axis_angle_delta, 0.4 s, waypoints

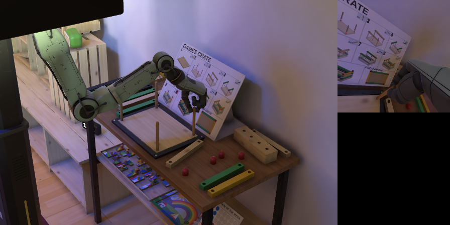R 623 -155 145, 2 -1 -100, 86 -51 2, 0, tips 22 43 149, 21 70 151, 8 54 84, -13 50 75. Base. Camera -605 -1615 1289, 51 68 -52, 80 -60 0

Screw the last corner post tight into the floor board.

position: 0.0 0.0 0.1; gripper: 0.4; thumb: -0.8 -0.3 0.0; index: 0.7 0.1 0.0; middle: 0.0 0.0 0.0; ring: 0.0 0.0 0.0
base: 0.0 0.0 0.0
